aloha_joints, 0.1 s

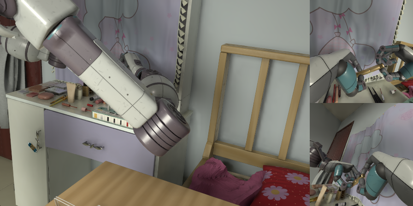R joints 46 45 -41 105 -35 20 102, 687 -46 214, 29 82 -50, 48 33 81, 3, tips 24 40 133, 27 72 135, 9 56 79. L joints 85 50 -94 114 -20 -31 137, 705 5 170, 27 -73 -63, -93 -3 -36, 3, tips 25 -41 133, 27 -73 135, 9 -56 79. Torso joints 486. Base. Camera -440 -879 551, 82 46 -33, 51 -86 8
[1.476, 0.873, -1.639, 1.981, -0.347, -0.536, 2.399, 0.03, 0.025, -0.041, 0.133, 0.027, -0.073, 0.135, 0.009, -0.056, 0.079, 0.797, 0.780, -0.708, 1.830, -0.612, 0.346, 1.784, 0.03, 0.024, 0.040, 0.133, 0.027, 0.072, 0.135, 0.009, 0.056, 0.079, 0.486, 0.000, 0.000, 0.000]

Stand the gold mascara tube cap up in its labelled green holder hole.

[1.477, 0.872, -1.640, 1.981, -0.345, -0.537, 2.398, 0.00, 0.025, -0.048, 0.130, 0.028, -0.066, 0.132, 0.009, -0.056, 0.079, 0.882, 0.883, -0.910, 1.974, -0.480, -0.105, 2.019, 0.00, 0.025, 0.048, 0.130, 0.028, 0.065, 0.132, 0.009, 0.056, 0.079, 0.486, 0.000, 0.000, 0.000]
